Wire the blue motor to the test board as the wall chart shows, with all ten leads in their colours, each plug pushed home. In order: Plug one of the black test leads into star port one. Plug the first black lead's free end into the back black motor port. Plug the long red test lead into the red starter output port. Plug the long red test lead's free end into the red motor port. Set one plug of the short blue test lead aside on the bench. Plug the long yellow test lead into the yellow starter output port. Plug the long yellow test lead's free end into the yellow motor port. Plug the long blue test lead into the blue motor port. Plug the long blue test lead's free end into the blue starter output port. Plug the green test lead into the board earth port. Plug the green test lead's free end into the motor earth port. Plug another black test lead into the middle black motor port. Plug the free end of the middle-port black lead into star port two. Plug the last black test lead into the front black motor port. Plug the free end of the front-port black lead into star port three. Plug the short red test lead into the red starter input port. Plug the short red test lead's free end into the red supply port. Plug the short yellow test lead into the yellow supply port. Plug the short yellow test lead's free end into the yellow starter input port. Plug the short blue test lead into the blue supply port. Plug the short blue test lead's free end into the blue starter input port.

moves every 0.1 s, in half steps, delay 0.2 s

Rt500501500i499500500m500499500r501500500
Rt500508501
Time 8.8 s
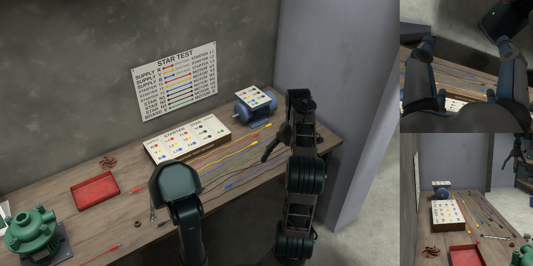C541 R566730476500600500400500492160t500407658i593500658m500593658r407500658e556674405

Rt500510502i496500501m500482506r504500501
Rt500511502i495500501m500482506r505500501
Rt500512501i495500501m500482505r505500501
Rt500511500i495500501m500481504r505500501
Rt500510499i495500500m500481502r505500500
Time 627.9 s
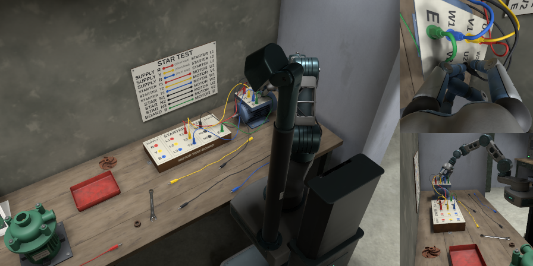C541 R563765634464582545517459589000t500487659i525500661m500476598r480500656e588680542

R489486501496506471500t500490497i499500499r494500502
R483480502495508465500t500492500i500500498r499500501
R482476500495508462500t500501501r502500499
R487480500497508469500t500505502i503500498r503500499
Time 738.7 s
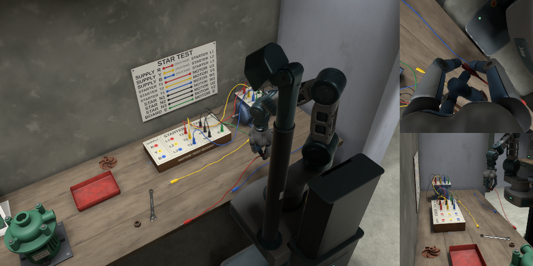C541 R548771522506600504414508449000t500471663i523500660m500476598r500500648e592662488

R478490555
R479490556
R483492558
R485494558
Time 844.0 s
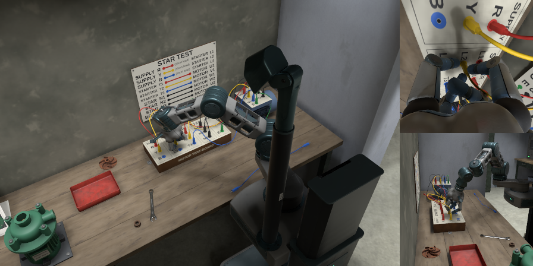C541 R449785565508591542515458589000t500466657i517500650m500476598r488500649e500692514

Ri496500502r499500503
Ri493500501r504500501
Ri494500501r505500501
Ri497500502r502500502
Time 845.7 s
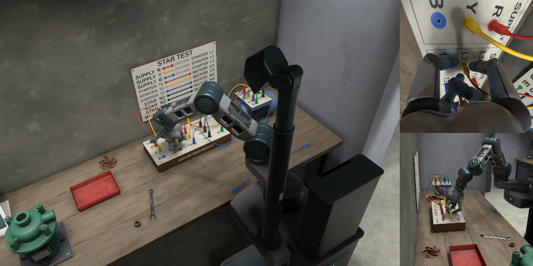C541 R449785565507591541515458589000t500465657i520500658m500476598r480500657e495685512

Re482490485
Re483492483
Re481494482
Re483496480
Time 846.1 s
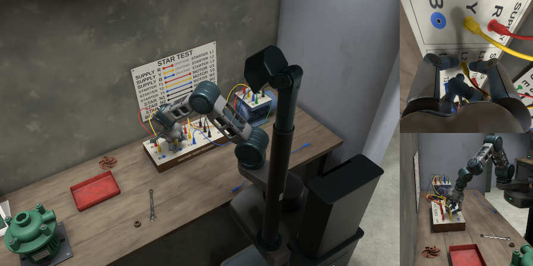C541 R449785565507591541515458589000t500465657i520500658m500476598r480500657e491682509

Re484498479
Re485500480
Re487502478
Re487506478
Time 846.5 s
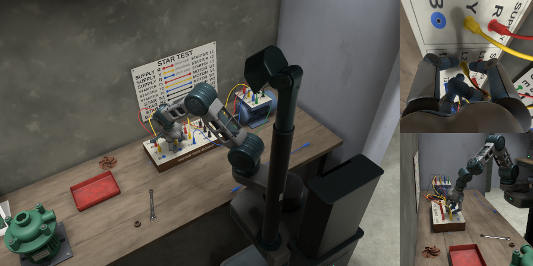C541 R449785565507591541515458589000t500465657i520500658m500476598r480500657e488681505

Re488508477
Re490508478
Re490510478
Re491514477
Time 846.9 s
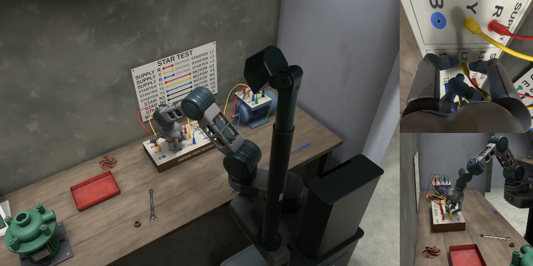C541 R449785565507591541515458589000t500465657i520500658m500476598r480500657e485682500

Re494516476
Re495518478
Re495518481
R501498498e497518479
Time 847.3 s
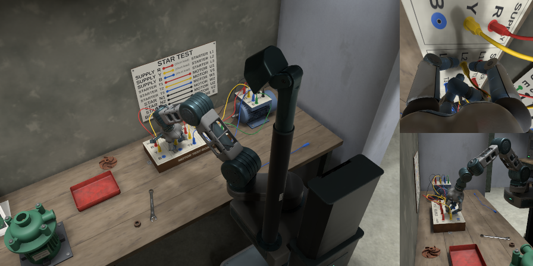C541 R449785565507591541515458589000t500465657i520500658m500476598r480500657e483685496

R501486498499504502500e503508484
R501472496497508503500
R499452494495512506500
R498434490492516509500
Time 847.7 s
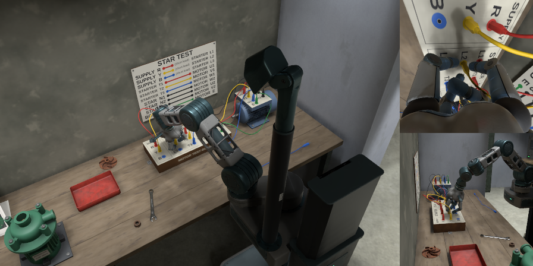C541 R449783565508591540517459589000t500465657i520500658m500476598r480500657e483688492

R497418487491518508500
R506416484491520508500
R528438466489520509500
R555470447488522508500
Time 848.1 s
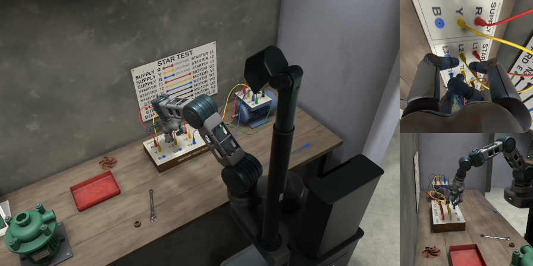C541 R449769562506593535530465589000t500465657i520500658m500476598r480500657e487683489

R571500437489522507500
R575522435489518507500
R576530434489518507500
R578530435491518505500
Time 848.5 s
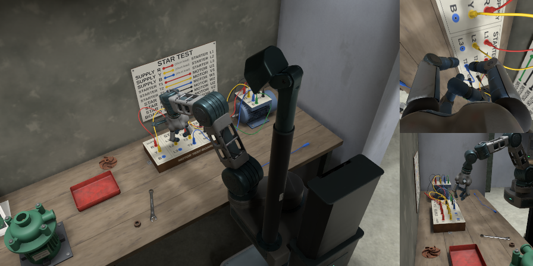C541 R461764551505596527545474585000t500465657i520500658m500476598r480500657e496675482

R578530435491518505500
R578532435491518505500
R578530435491518505500
R578530435489516504500
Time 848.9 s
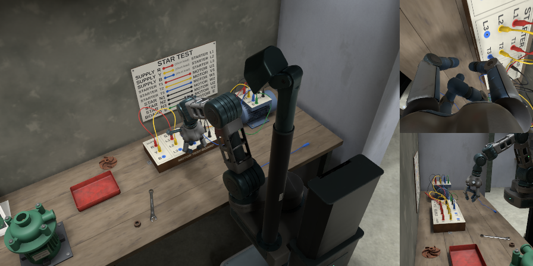C541 R477771536503598520557481580000t500465657i520500658m500476598r480500657e506669473

R577530436490518502500
R575532435490518502500e528496466
R576530434489518504500e528496466
R578530435490518502500e530496468
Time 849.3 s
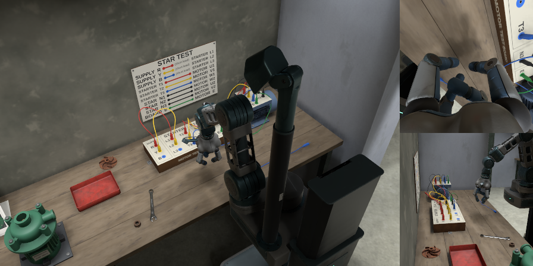C541 R494777522502599514568488573000t500465657i520500658m500476598r480500657e514666465

R577530436490518502500e530502470
R576532434490518502500e533504473
R578530435490518502500e538506477
R574530439490516499500e535504483
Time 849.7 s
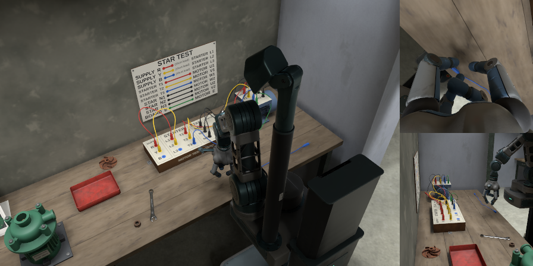C541 R510784508501600506577495563000t500465657i520500658m500476598r480500657e521666457

R558522452493514499500e526502491
R540514468496510499500e518502494
R520508485
hold
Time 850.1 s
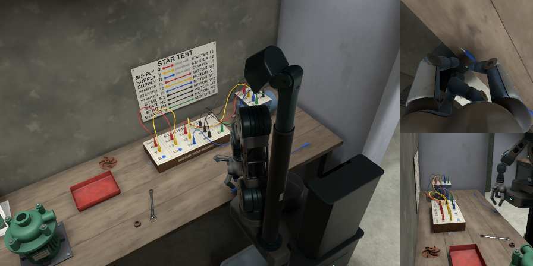C541 R523790496500600501584500555000t500465657i520500658m500476598r480500657e528666453

R500500500498500499500
hold
hold
hold
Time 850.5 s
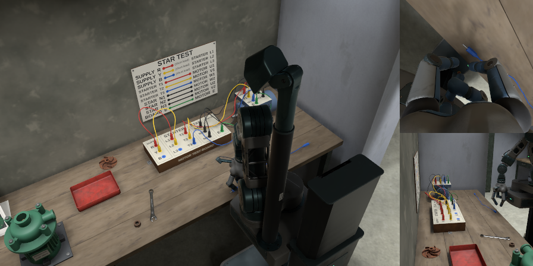C541 R525790495500600500584500554000t500465657i520500658m500476598r480500657e529666453

hold
R493512512497496503500
R484526523496492507500
R479540532495492509500
R479548532495490509500
R486542520
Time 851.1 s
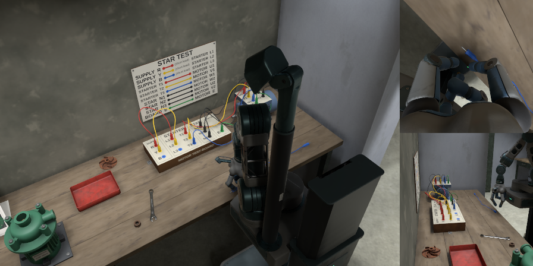C541 R523793497498600498583503556000t500465657i520500658m500476598r480500657e528668458

R495530509500498503500
R500518500
R500512500
R500510500
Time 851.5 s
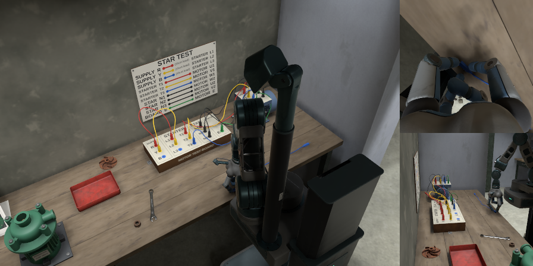C541 R520802501494600495580507560000t500465657i520500658m500476598r480500657e527673471

R500510500
Rt500500501
hold
Rt500499502
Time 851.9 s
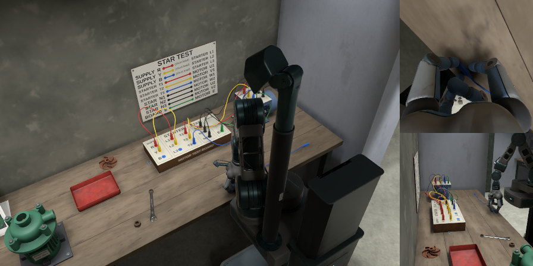C541 R520804501494600496580508560000t500466657i520500658m500476598r480500657e527674473

R502506501t500499502
hold
Rt500498501
Rt500493501i495500500r507500500
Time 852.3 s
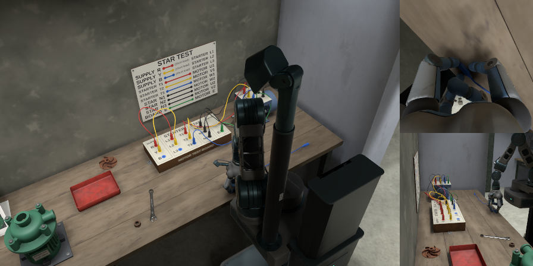C541 R520804501493600495580508560000t500466658i520500658m500476598r480500657e527674473

Rt500489500r513500495
Rt500487500r514500494
Rr515500492
Rt500502500i498500500r515500491
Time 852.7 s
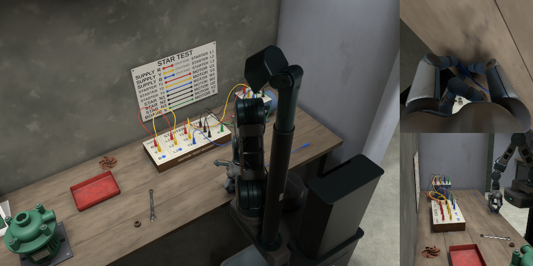C541 R520804502493600495580508560000t500460659i517500658m500476598r486500657e527674473

Rt500507500i497500500r515500491
Rt500508500i495500499r515500490
Ri493500498r515500490
Rt500504499i491500496
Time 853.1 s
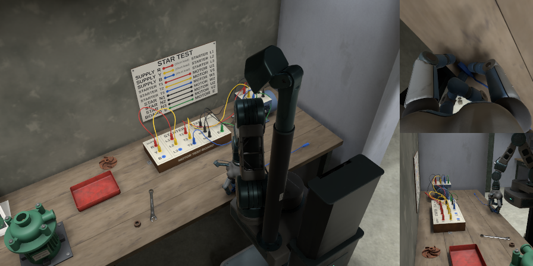C541 R520804501494600496580507560001t500456658i518500658m500476598r491500653e527674473

Rt500505499i489500495
Ri487500494
Ri485500493
Rt500502500i484500492
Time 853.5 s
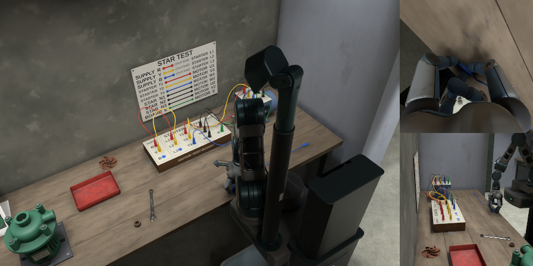C541 R520804501494600496580507560000t500462658i518500659m500476598r493500652e527674473

Rt500501500
R500504500
R500490500
R500472500
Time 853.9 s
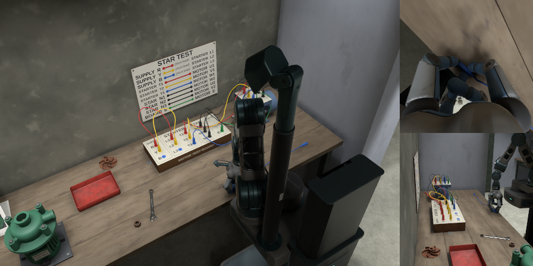C541 R520804501494600496580508560000t500463658i518500658m500476598r493500652e527674473

R500460500498500499500t500497500i495500498
R500460500t500495500i493500496e504484461
R500474500t500494501i489500495
Ri485500493r511500493
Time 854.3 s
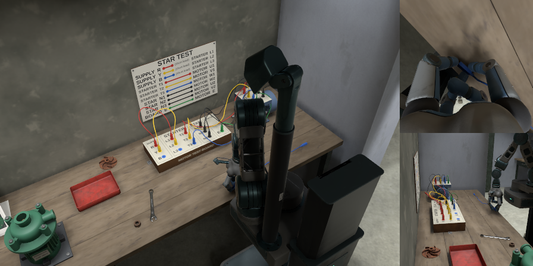C541 R520799501494600496580507560000t500463658i520500659m500476598r494500651e527671468

Rt500500501i484500492r511500492
Rt500504500
Rt500510499i492500497r509500494
Rt500511503i486500494r514500489
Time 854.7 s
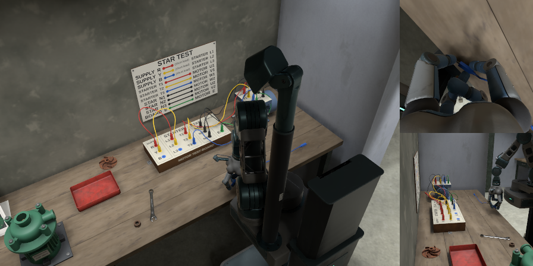C541 R520795501494600495580507560000t500457659i522500660m500476598r498500649e528670465

Rt500510503i484500493
Rt500510503
Rt500512500r510500492
Rt500518497
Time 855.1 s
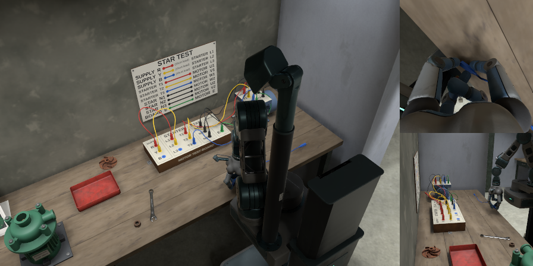C541 R520795501494600495580507560000t500468661i523500660m500476598r501500647e528670465

Rt500526490r508500494
hold
Rt500499496
Rt500495498
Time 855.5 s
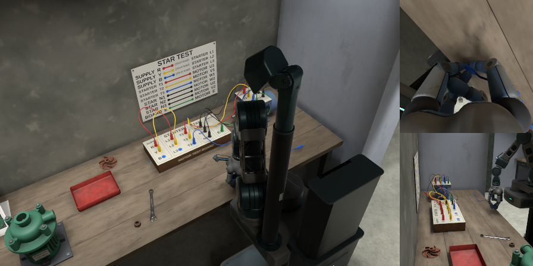C541 R520795501494600495580507560000t500486660i524500660m500476598r502500645e528670465

Rt500496500
hold
Rt500500501
hold
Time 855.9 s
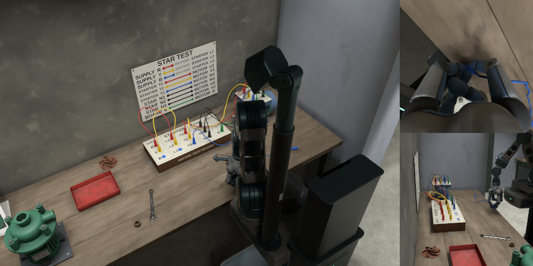C541 R520795501494600495580507560000t500484656i524500661m500476598r503500645e528670465

hold
hold
hold
R500484500504498501500
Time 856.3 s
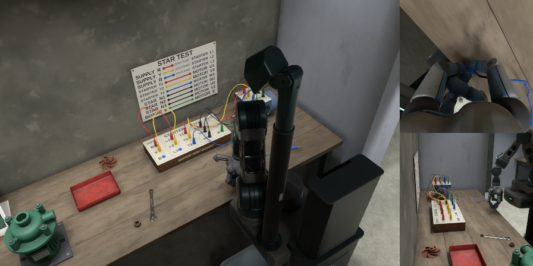C541 R520795501494600495580507560000t500484657i524500661m500476598r503500645e528670465

R493466502509496502500
R466456513512494502500
R433458527516492503500
R413462539517490501500
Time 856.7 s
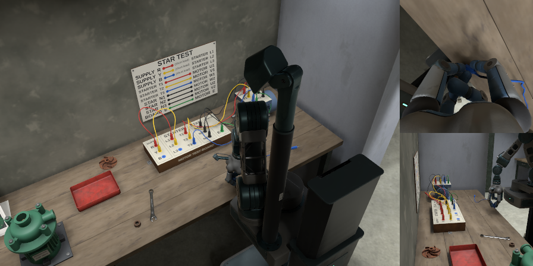C541 R520792502494600498579506561000t500484657i524500661m500476598r503500645e528668461

R406466541517490501500
R403470541517492501500
R403470541519492503500
R404472543519492503500
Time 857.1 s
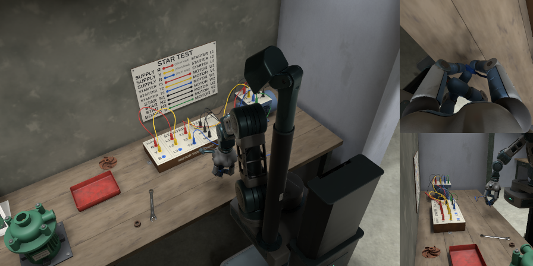C541 R503784509493599510575499566000t500484657i524500661m500476598r502500645e524667455

R404472543519492503500
R402476543519492503500
R402478543517492501500e459520512
R402482546518492500500e453524516
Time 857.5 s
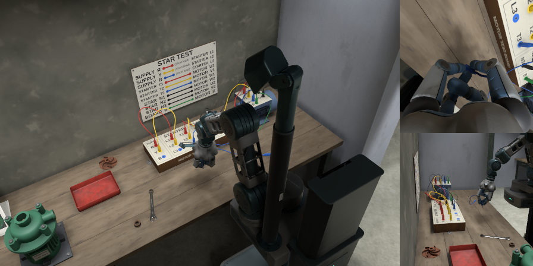C541 R482778519491597522571491570000t500484657i524500661m500476598r502500645e517668456

R402486546518492500500e449526517
R402488546520490501500
R406494544520490501500
R420508537521492500500
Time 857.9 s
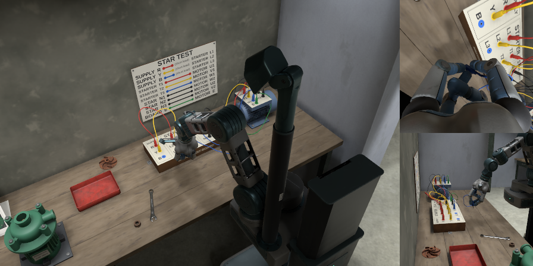C541 R461773528490594534567482572000t500484657i524500661m500476598r502500645e507673460

R440522528521492500500
R469528516516494500500
R491524505511496499500
R503514500507496501500
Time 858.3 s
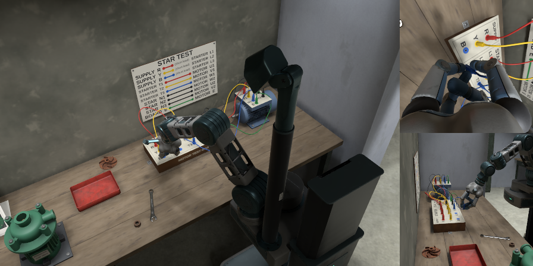C541 R444775537488588546562471573000t500484657i524500661m500476598r502500645e495680464

hold
hold
hold
hold
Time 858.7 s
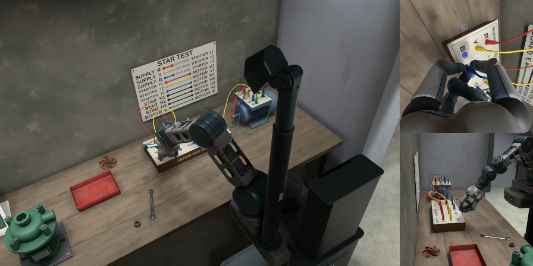C541 R443778537487586550560467573000t500484657i524500661m500476598r502500645e493681464

hold
hold
R492504506497500503500
R484508513493500505500
R476512519489500509500
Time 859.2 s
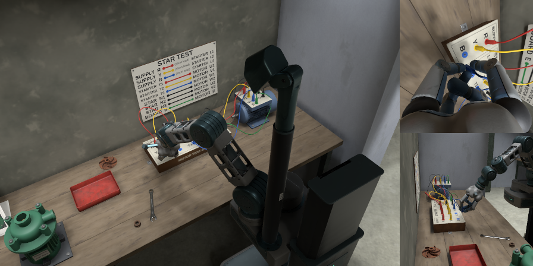C541 R443778537486586550560467573000t500484657i524500661m500476598r502500645e494681464

R475516521488500511500
R484518516491500508500
R495516509
R500512503
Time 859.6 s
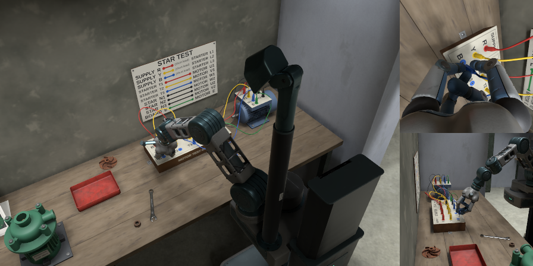C541 R438781541481588544562476574000t500484657i524500661m500476598r502500645e492683469

R503510503
R503508503
R503506503
R502506501
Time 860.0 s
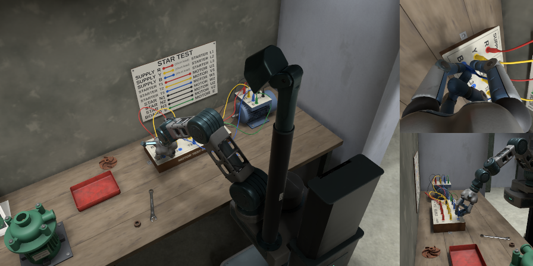C541 R438784542480588543562478575000t500484657i524500661m500476598r502500645e491684472

R502508501
hold
hold
hold
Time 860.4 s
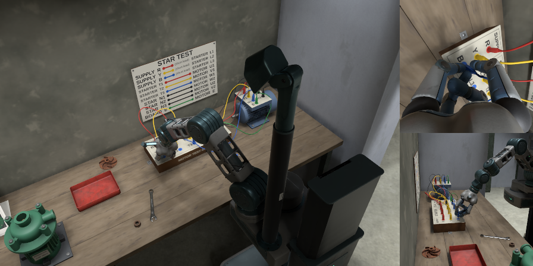C541 R438785542480588543562478575000t500484657i524500661m500476598r503500645e491685473

hold
R500502500500492500500
R502502501500484500500
R505502504500478500500
R505502504500476500500
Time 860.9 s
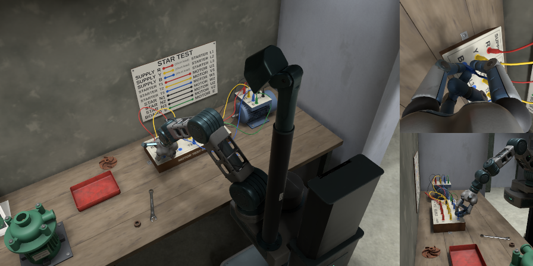C541 R438785542478588542559477577000t500484657i524500661m500476598r503500645e491685473

R503504503500480500500
hold
R498504499498506499500
R497504497498520499500e489510488
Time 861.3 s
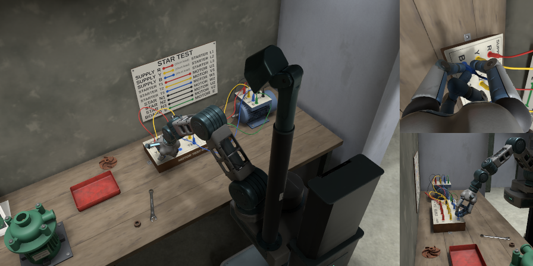C541 R438785543472588539547477585000t500484657i524500661m500476598r503500645e494684475

R495504496500526500500
R497504495500528500500
R497504497500530500500
R497506497498528499500
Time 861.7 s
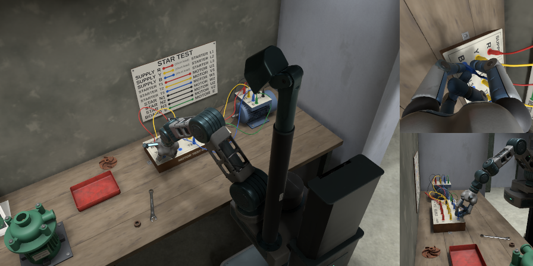C541 R438785542478588542558477578000t500484657i524500661m500476598r503500645e492685473

R495506496498524499500
R497506497500516500500
R500506500500498500500
R502506501500482497500
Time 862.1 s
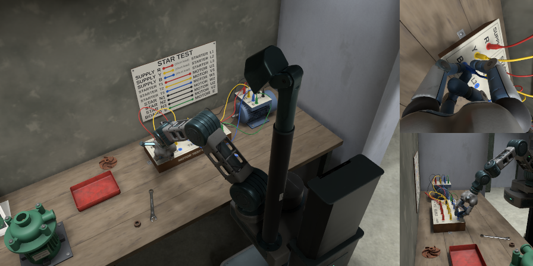C541 R437786542486588545572478566000t500484657i525500661m500476598r503500644e489687472

R505506504500472500500
R505504504500468500500
R505502504500470500500
R503502503500478500500
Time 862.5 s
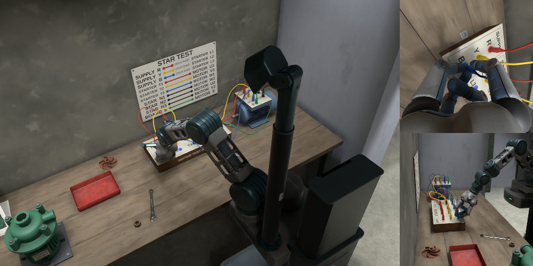C541 R438787542480588543562477575000t500484657i524500661m500476598r503500645e490686473

R500502500500496500500
R498502499498514499500
R497502497498520499500
R497502497500520500500
